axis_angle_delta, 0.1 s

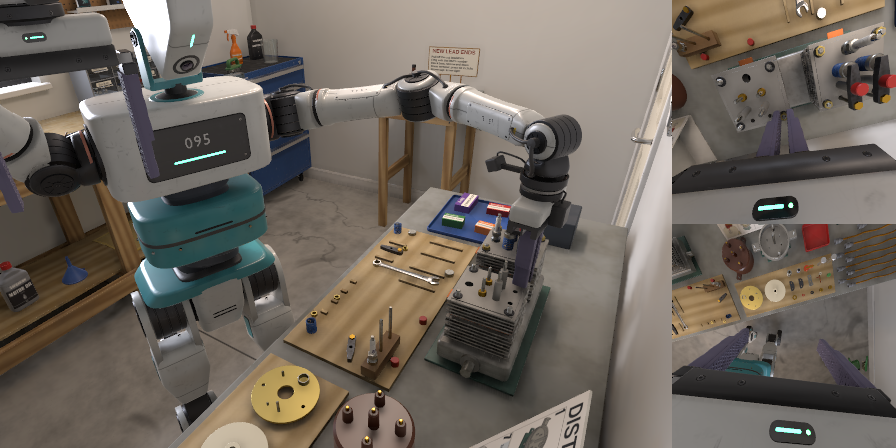R 420 -200 461, 0 0 -100, 0 -100 0, 128. L 600 403 164, 0 0 -100, -28 96 0, 12. Base. Camera 953 -206 652, -73 46 -50, 55 83 -5

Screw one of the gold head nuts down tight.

right position: 0.0 0.0 0.0
left position: 0.1 0.0 0.0; rotation: 0.00 0.00 -1.00 28.0; gripper: 0.0
base: 0.0 0.0 0.0
